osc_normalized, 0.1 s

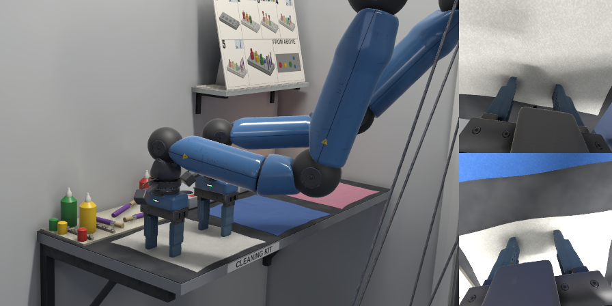R 467 178 13, 0 0 -100, -100 -3 0, 58. L 460 358 14, 0 0 -100, -100 -3 0, 60. Base. Camera -495 1347 517, 61 -77 -21, -78 -63 5

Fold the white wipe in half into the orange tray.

[0.000, 0.000, -0.007, 0.000, 0.000, 0.000, -0.23, 0.000, 0.000, -0.005, 0.000, 0.000, 0.000, -0.20, 0.000, 0.000, 0.000]
